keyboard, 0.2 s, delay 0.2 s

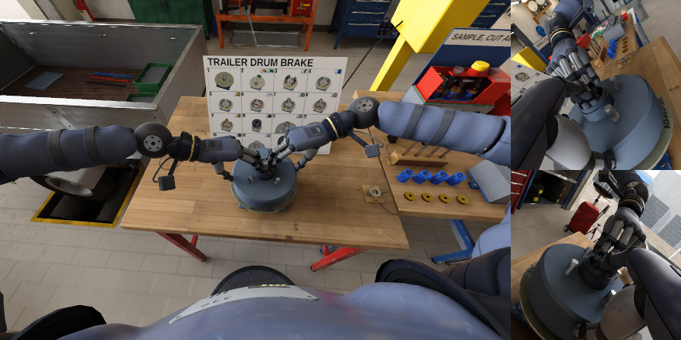R 81 424 296, -39 91 -13, -90 -41 -15, 65, tips 15 6 125, 22 86 126, 9 87 126, -10 43 56, -22 42 51. L -32 422 274, 40 91 2, -90 40 -20, 65, tips 12 -6 125, 23 -86 125, 8 -86 126, -10 -42 56, -22 -42 51. Base. Head -7 56. Camera 1398, 0 83 56, 100 0 0

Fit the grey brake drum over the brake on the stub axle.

R> f3 x14 L> d1 f3 x15
